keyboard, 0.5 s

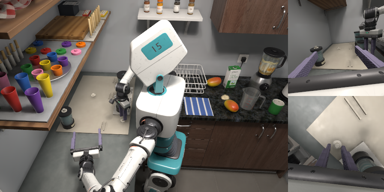R -133 1047 1031, 0 100 0, -60 0 80, 36. L -313 918 770, -19 0 98, 98 0 19, 128. Base. Camera 1105, 1 64 77, 100 -1 0

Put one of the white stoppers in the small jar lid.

R> a4 f21 w1 q1
